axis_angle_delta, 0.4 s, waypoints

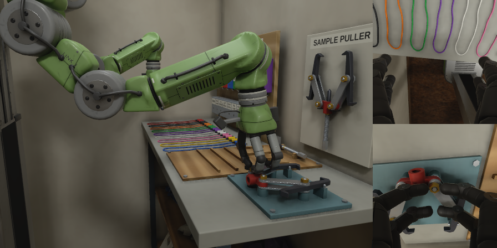R 496 -301 41, 14 -2 -99, 13 99 0, 15, tips 19 -16 131, 18 15 131, -18 11 130, -18 -11 129. L 393 355 119, 0 0 -100, 0 -100 0, 126, tips 18 74 147, 18 -74 147, -18 -74 147, -18 74 147. Base. Camera 153 -828 259, 30 94 -18, 95 -31 -1

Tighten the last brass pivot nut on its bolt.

right position: -0.5 1.5 0.1; rotation: 0.00 -0.01 1.00 54.8; gripper: 1.4; thumb: 0.0 0.0 0.0; index: 0.0 0.1 0.0; middle: 0.0 0.4 0.1; ring: 0.0 -0.3 0.1
left position: 0.0 0.0 0.0
base: 0.0 0.0 0.0
